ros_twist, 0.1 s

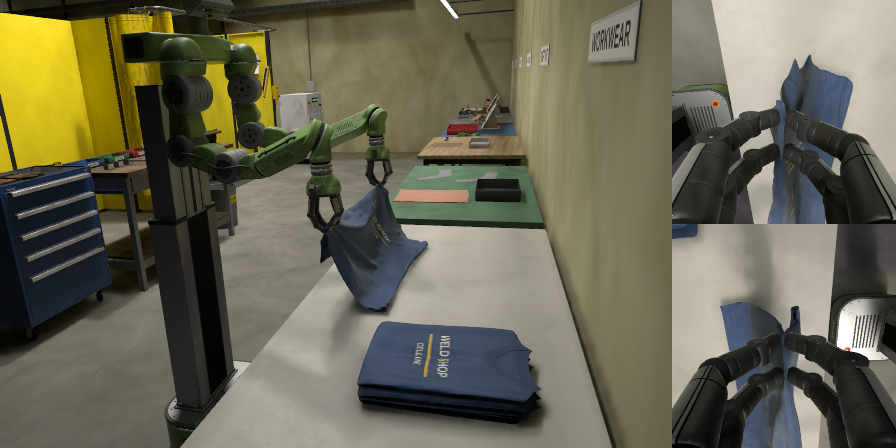R 523 -278 1048, 5 0 -100, -100 3 -5, 0, tips 18 -8 147, 18 8 146, -18 8 147, -18 -7 148. L 560 313 1047, 5 0 -100, 99 -9 5, 0, tips 18 6 146, 18 -10 146, -18 -10 146, -18 6 147. Base. Camera 932 -1580 1448, -27 92 -28, 96 27 -5

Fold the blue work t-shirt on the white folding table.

right_twist: {linear: {x: -0.035, y: -0.025, z: 0.093}, angular: {x: 0.00, y: -0.17, z: 0.00}}
right_gripper: {position: 0.000}
right_thumb: {thumb_x: 0.000, thumb_y: 0.000, thumb_z: 0.000}
right_index: {index_x: 0.000, index_y: 0.000, index_z: 0.000}
right_middle: {middle_x: 0.000, middle_y: 0.000, middle_z: 0.000}
right_ring: {ring_x: 0.000, ring_y: 0.000, ring_z: 0.000}
left_twist: {linear: {x: -0.047, y: -0.007, z: 0.085}, angular: {x: -0.03, y: -0.19, z: 0.12}}
left_gripper: {position: 0.000}
left_thumb: {thumb_x: 0.000, thumb_y: 0.000, thumb_z: 0.000}
left_index: {index_x: 0.000, index_y: 0.000, index_z: 0.000}
left_middle: {middle_x: 0.000, middle_y: 0.000, middle_z: 0.000}
left_ring: {ring_x: 0.000, ring_y: 0.000, ring_z: 0.000}
cmd_vel: {linear: {x: 0.000, y: 0.000}, angular: {z: 0.00}}
